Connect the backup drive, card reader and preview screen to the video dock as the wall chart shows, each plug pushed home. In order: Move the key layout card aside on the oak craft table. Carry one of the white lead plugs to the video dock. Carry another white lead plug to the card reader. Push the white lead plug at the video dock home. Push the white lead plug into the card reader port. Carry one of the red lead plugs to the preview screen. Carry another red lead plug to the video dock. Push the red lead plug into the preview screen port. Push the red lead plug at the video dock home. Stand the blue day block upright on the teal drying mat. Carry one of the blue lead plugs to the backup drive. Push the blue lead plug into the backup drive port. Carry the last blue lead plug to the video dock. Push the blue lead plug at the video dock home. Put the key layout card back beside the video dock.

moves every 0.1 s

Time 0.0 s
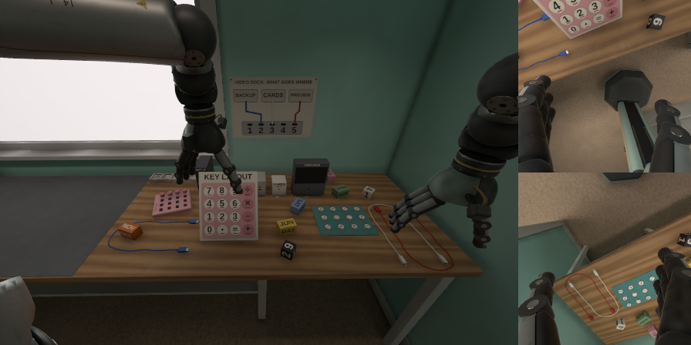C532 R597579326500600501408500539126t500425645i523574647m500574647r477574647e609499251 L475566351500600501592500461126t500576645i523426647m500426647r477426647e420489297 E524531

R500499499 L500499499
B503503500
B512510500
B524519500
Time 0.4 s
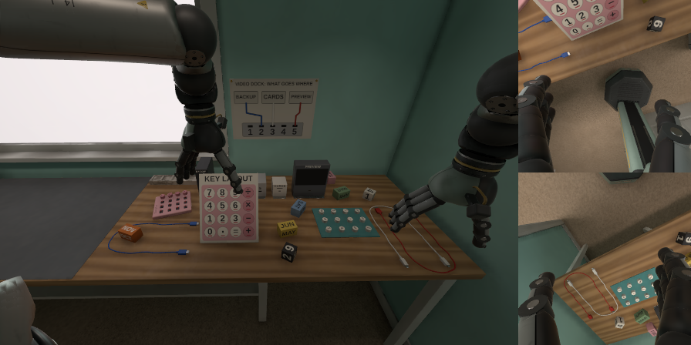C532 R597579327500600501408499539126t500425645i523574647m500574647r477574647e609499252 L475565351500600501592501461126t500576645i523426647m500426647r477426647e420490298 E524531

B534527500
B541533501
B544536501
B544536500
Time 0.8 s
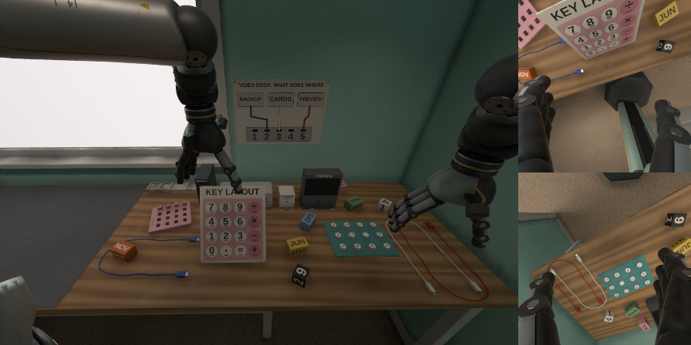C532 R597580326500600500408500538126t500425645i523574647m500574647r477574647e610499248 L475566351500600500592500461126t500576645i523426647m500426647r477426647e421489294 E524531

B538531500
B530524500
B519515500
B508506500
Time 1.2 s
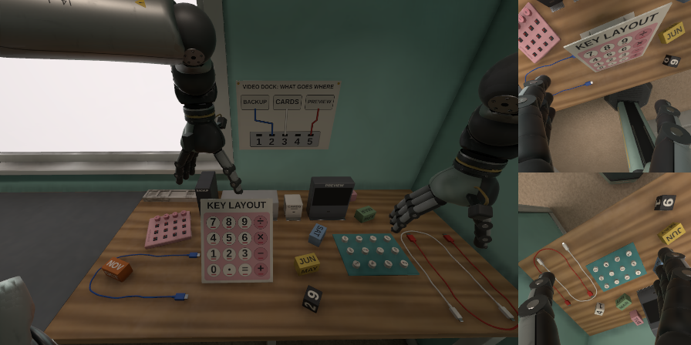C533 R597579325500600500408500539126t500425645i523574647m500574647r477574647e610498248 L475566350500600500592500461126t500576645i523426647m500426647r477426647e420489294 E524531

R502499494 L502497494
hold
hold
hold
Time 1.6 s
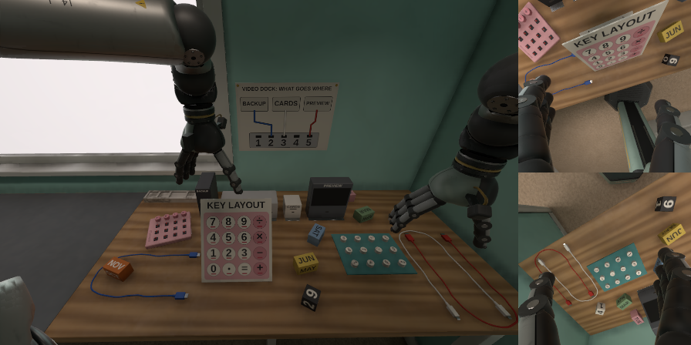C532 R597579326500600501408500539126t500425645i523574647m500574647r477574647e609499252 L475565351500600501592500461126t500576645i523426647m500426647r477426647e420489298 E524531

hold
hold
hold
hold
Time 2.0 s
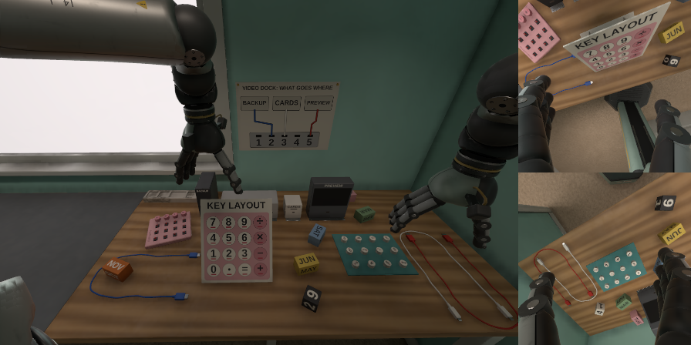C532 R597579326500600501408500539126t500425645i523574647m500574647r477574647e609499251 L475566351500600501592500461126t500576645i523426647m500426647r477426647e420489297 E524531

L501500500500497500500t500496500i500504500m500504500r500504500
L502502503500493500500t500493500i500507500m500507500r500507500
L503503505501489500500t500490500i500510500m500510500r500510500
R500500499 L504504506502484500500t500489500i500510500m500510500r500510500
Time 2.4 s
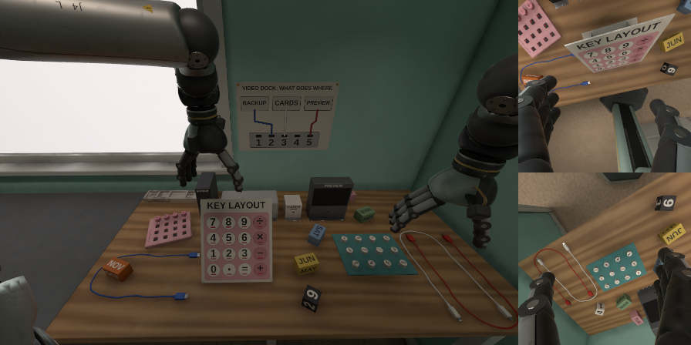C532 R597580326500600500408500539126t500425645i523574647m500574647r477574647e609499251 L476567353500600501596501473115t500568645i523435647m500435647r477435647e421490298 E524531

L505505507502479500500t500490500i500511500m500511500r500511500
L506506508502476499500t500492500i500511500m500511500r500511500
L506507510502474499500t500494500i500511500m500511500r500511500
L506508511502473499500t500495500i500511500m500511500r500511500
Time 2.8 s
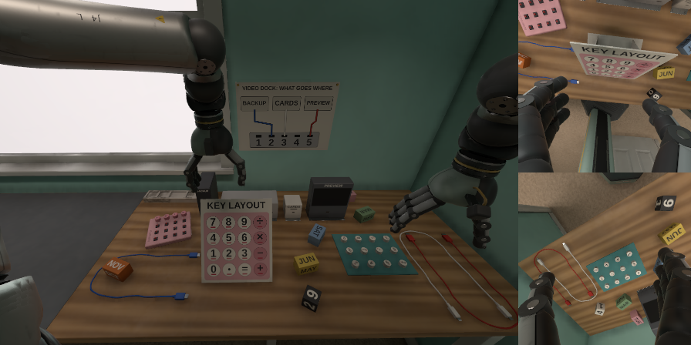C532 R597579326500600501408500539126t500425645i523574647m500574647r477574647e609499251 L479570357500600504599500511093t500559646i523448647m500448647r477448647e422492302 E524531

L506508511502474499500t500494500i500511500m500511500r500511500e507508514
L506507510502474499500t500493499i500511500m500511500r500511500e506509513
L506507510502473499500t500491499i500511500m500511500r500511500e507508512
L507507509502474499500t500490500i500511500m500511500r500511500
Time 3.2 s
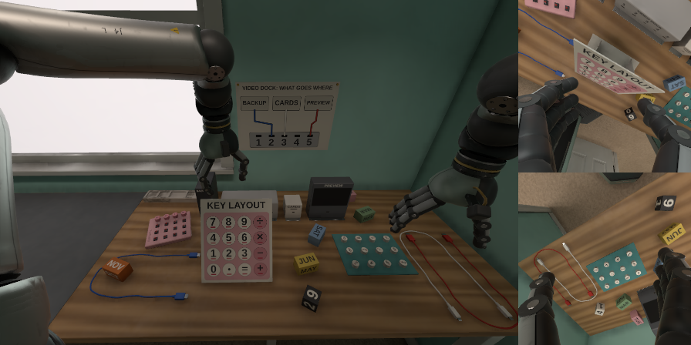C532 R597579326500600501408500539126t500425645i523574647m500574647r477574647e609499251 L481574362500600506587497549073t500551645i523460647m500460647r477460647e425495307 E524531

L507507510502474498500t500490500i500505500m500505500r500505500
L507507510502473498500t500490500i500505500m500505500r500505500
L506507510502474498500t500490500
L506507510503474498500t500490500
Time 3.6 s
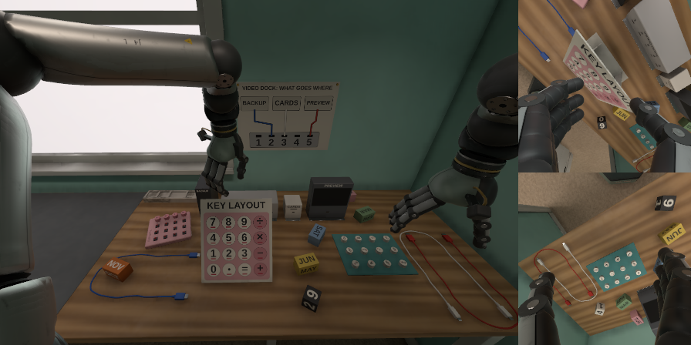C532 R597579326500600501408500539126t500425645i523574647m500574647r477574647e609499251 L484577367500600508565494576059t500542645i523465647m500465647r477465647e427498311 E524531

L506507511503473497500t500494499i500505499m500505499r500505499
L507507510502474497500t500499500i500501500m500501500r500501500e507510512
L507507510502475497500t500498500
L506507510502475497500t500498500
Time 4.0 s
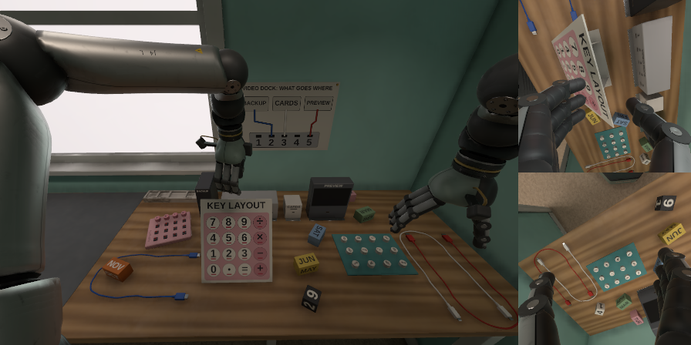C532 R597580326500600501408500539126t500425645i523574647m500574647r477574647e609499251 L487581373500599512525488596051t500537645i523468647m500468647r477468647e430501315 E524531

L505506508502478497500
L504505507502481498500
L503503504501487499500
L502501502501492499500
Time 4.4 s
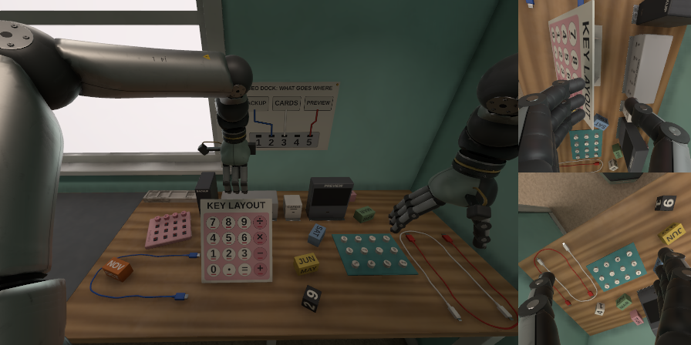C532 R597580326500600501408500539126t500425645i523574647m500574647r477574647e609499251 L489583376499599514499486599050t500535645i523467647m500467647r477467647e432503317 E524531

L501500501501496499500
hold
hold
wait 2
L500499498
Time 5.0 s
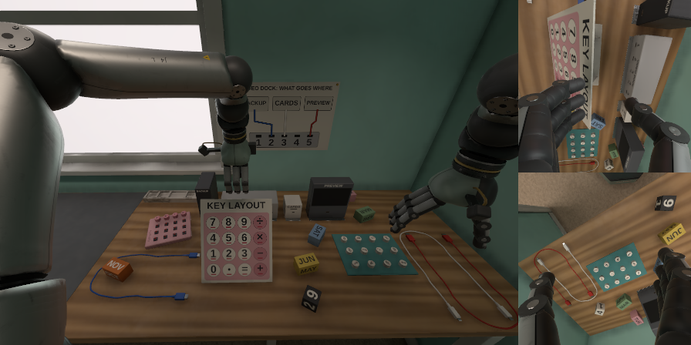C532 R597580326500600501408500539126t500425645i523574647m500574647r477574647e609499251 L489584376500599514497486599050t500535645i523467647m500467647r477467647e432503318 E524531

L500498497
hold
hold
hold
L500502497499500500500t500496500i500504500m500504500r500504500
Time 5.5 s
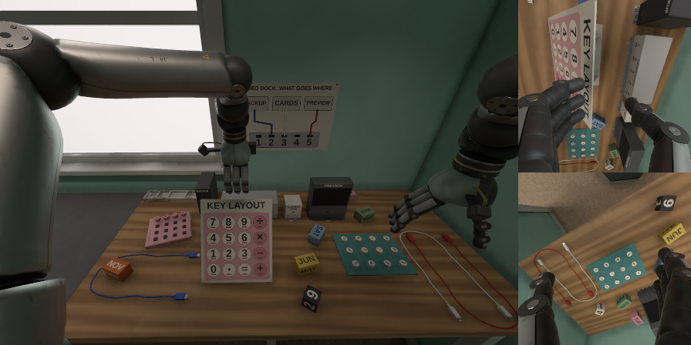C532 R597580326500600501408500539126t500425645i523574647m500574647r477574647e609499251 L489583376500599514497486599050t500535645i523467647m500467647r477467647e432503317 E524531

L500506496498500500500t500495500i500505500m500505500r500505500
L500512494497500500500t500495500i500505500m500505500r500505500
L500517491496500500500t500495500i500505500m500505500r500505500
L500520490495500500500t500497499i500502499m500502499r500502499
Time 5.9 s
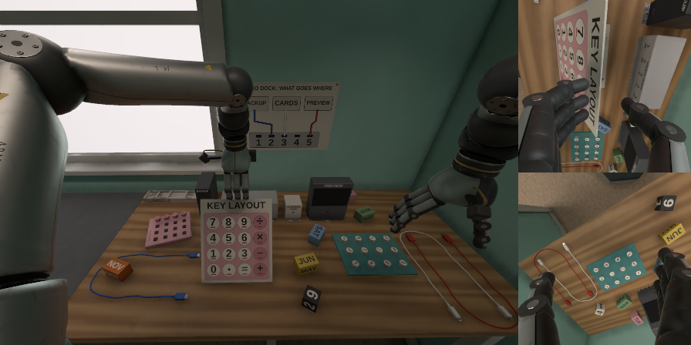C532 R597580326500600501408500539126t500425645i523574647m500574647r477574647e609499251 L489590373500600509497491600039t500530645i523473647m500473647r477473647e432505319 E524531

L500521490494500500500t500489497i500506498m500506498r500506498e502513510
L500521490494500500500t500498500i500501500m500501500r500501500e502514510
L499519491495500500500t500494499i500503500m500503500r500503500
L499513492497500500500t500502501i500499501m500499501r500499501
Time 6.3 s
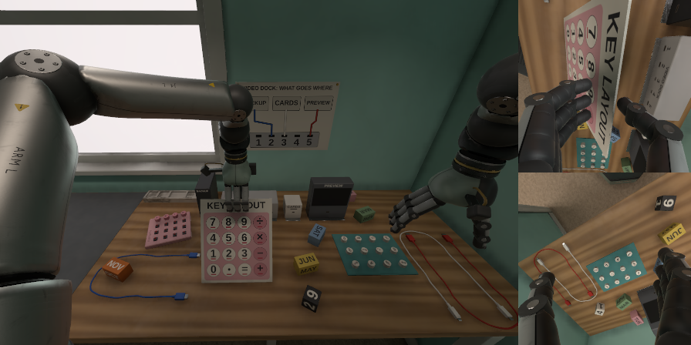C532 R597580326500600501408500539126t500425645i523574647m500574647r477574647e609499251 L489599369500600501497499600031t500525644i523476646m500476646r477476646e432510322 E524531

L500507495498500500500t500502501
L501503497
Li500499500m500499500r500499500
hold
hold
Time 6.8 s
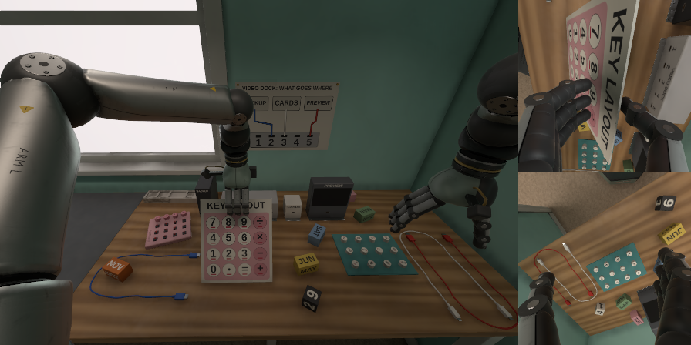C532 R597580326500600501408500539126t500425645i523574647m500574647r477574647e609499251 L489600369500600500497500600034t500527645i523475647m500475647r477475647e432511323 E524531

Lt500497500i500504500m500504500r500504500
Lt500495500i500505500m500505500r500505500
hold
Lt500495500i500505500m500505500r500505500
Lt500495500i500505500m500505500r500505500
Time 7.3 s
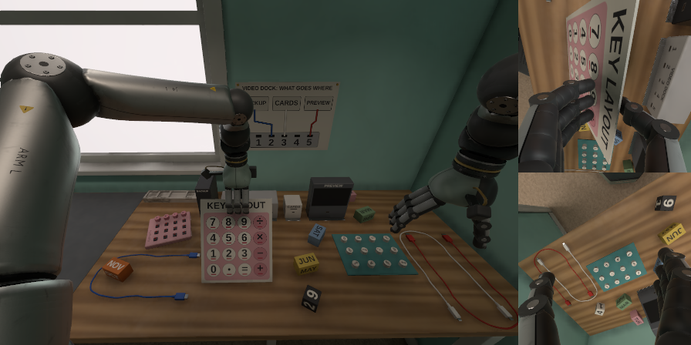C532 R597580326500600501408500539126t500425645i523574647m500574647r477574647e609499251 L489600369500600500497500600025t500522645i523480646m500480646r477480646e432511323 E524531

Lt500495500i500505500m500505500r500505500
Lt500495500i500505500m500505500r500505500
Lt500495500i500505500m500505500r500505500
Lt500495500i500505500m500505500r500505500
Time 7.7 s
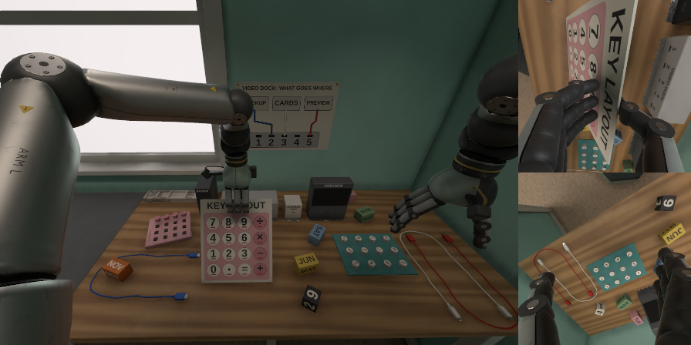C532 R597580326500600501408500539126t500425645i523574647m500574647r477574647e609499251 L489600369500600500497500600014t500517645i523485647m500485647r477485647e432511323 E524531

Lt500495500i500505500m500505500r500505500
Lt500495500i500505500m500505500r500505500
Lt500495500i500505500m500505500r500505500
Lt500495500i500505500m500505500r500505500
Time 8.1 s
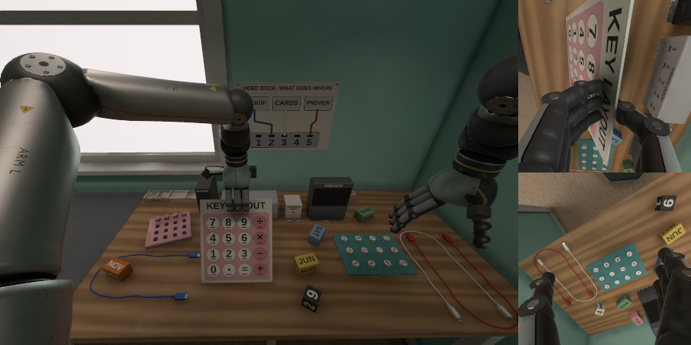C532 R597580326500600501408500539126t500425645i523574647m500574647r477574647e609499251 L489600369500600500497500600005t500513645i523491647m500491647r477490647e432511323 E524531

Lt500500499i500505500m500501500r500501500
Lt500496498i500501499m500501499r500502499
Lt500492496i500502498m500503498r500503498
Lt500490496i500502498
hold
Lt500492497i500504499m500504499r500504499
hold
Lr500504498
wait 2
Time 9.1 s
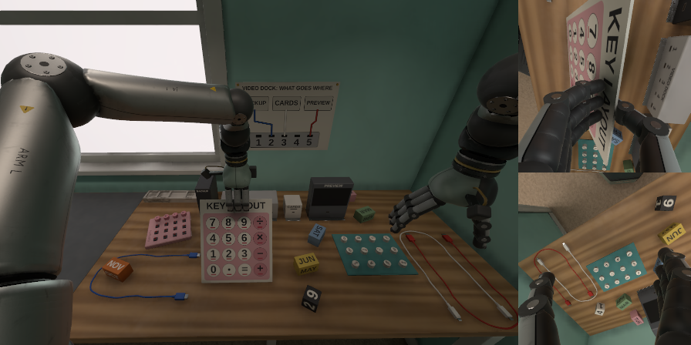C532 R597580326500600501408500539126t500425645i523574647m500574647r477574647e609499251 L489600369500600499497501600002t500512645i523492647m500492647r477491646e432511323 E524531

L500498496
L500497493
L499495489
L499494486
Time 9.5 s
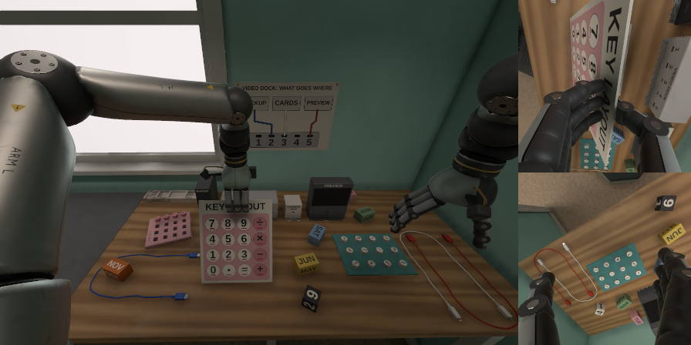C532 R597580326500600501408500539126t500425645i523574647m500574647r477574647e609499251 L489599366500600499497501600002t500512645i523492647m500492647r477492646e430510322 E524531

L500493483e495494494
L500493482e496490492
L500494482e496492493
L500494482
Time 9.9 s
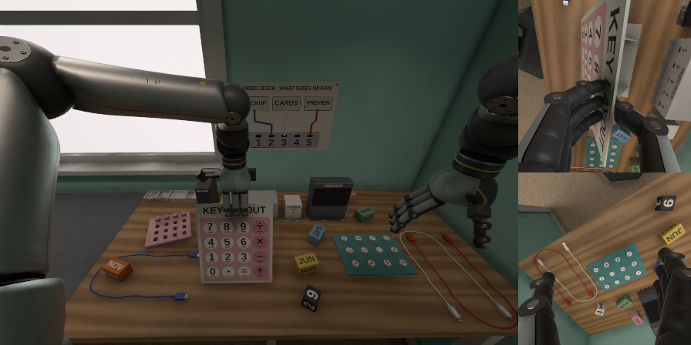C532 R597579326500600501408500539126t500425645i523574647m500574647r477574647e609499251 L489596358500600500497500600001t500511644i523492647m500492647r477492646e428507319 E524531

L500495482500501500500
L500495482
L500494483
L500491484501500500500
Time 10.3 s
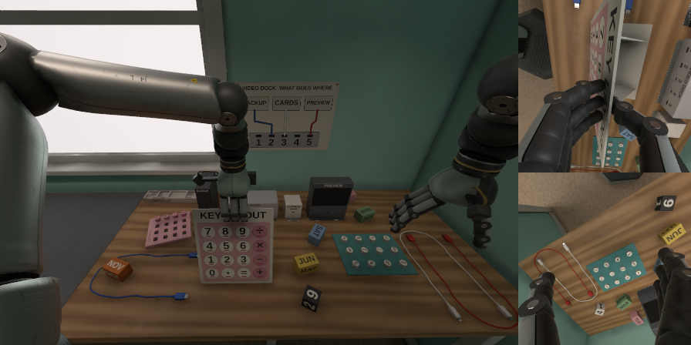C532 R597579326500600501408500539126t500425645i523574647m500574647r477574647e609499251 L489594351500600500498500600000t500510644i523492647m500492647r477492646e425505316 E524531

L500484487i500504498m500504498r500503500
L500479491502500500500
L500475493503500500500e500486488
L500474495503500500500e502482485
